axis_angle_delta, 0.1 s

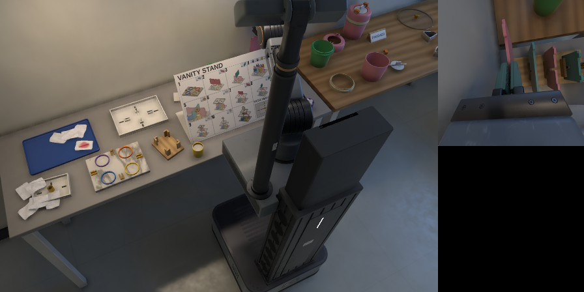R 655 -281 163, 3 -68 -73, -100 -4 -1, 5. Base. Camera -535 555 1219, 53 -26 -81, -42 -91 1

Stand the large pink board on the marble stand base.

position: -1.0 3.3 3.1; rotation: 0.00 0.00 1.00 4.3; gripper: 0.0
base: 0.0 0.0 0.0
